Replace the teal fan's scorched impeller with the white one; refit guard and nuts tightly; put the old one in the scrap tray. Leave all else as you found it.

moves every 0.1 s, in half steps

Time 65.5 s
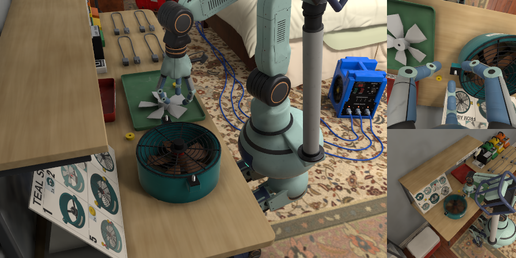C539 R491654480500600502491502400045t500469646i526515646m474516646e561576525

R506502373496518500500
R507504378497514499500
R507504382497508499500
R506502404
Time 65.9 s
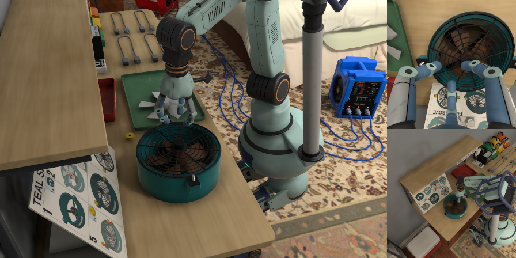C539 R492654451500600501479501402045t500469646i526515646m474516646e549578515

R504502428
R502502460
R502502487
hold
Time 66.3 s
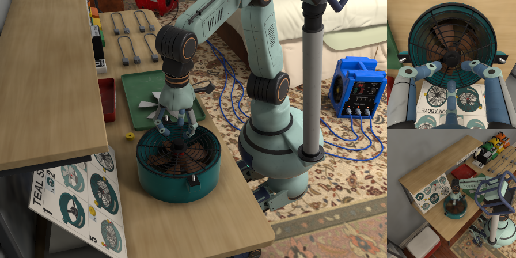C539 R493654441500600501479501402045t500469646i526515646m474516646e545580510

hold
R499518498
R499536498t500503500i497498500m503498500
R502546499
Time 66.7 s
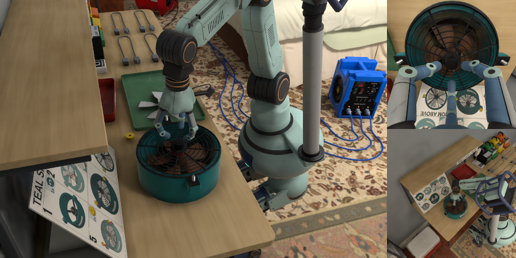C539 R493658441500600500479500402044t500470646i526515646m474515646e545580509

R502546499
R501538497t500502500i496498499m504498499
R499528498t500508497i488493495m512493495
R500512500t500503501i497498501m503498501
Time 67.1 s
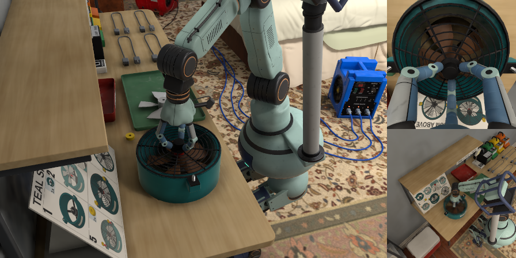C539 R493666440500600500479500402036t500473646i522513646m478513646e543581508

Rt500502501i499499501m501499501
Rt500503500i496498499m504497499
R500502500t500513494i483491491m517490491
Rt500513493i483490490m518490490
